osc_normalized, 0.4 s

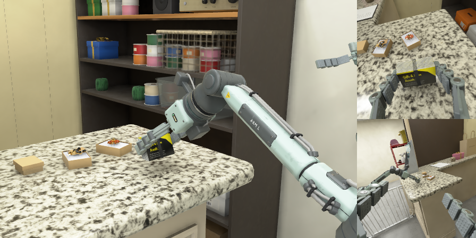R 392 1 1143, 34 94 -7, 84 -34 -42, 116. L 544 498 963, 77 0 -63, 1 -100 0, 75. Camera -69 1002 1218, 71 -66 -24, -68 -73 1

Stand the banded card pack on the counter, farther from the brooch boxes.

[0.000, 0.000, 0.000, 0.000, 0.000, 0.000, -1.00, -0.011, 0.018, 0.018, 0.000, 0.000, 0.000, -0.22]
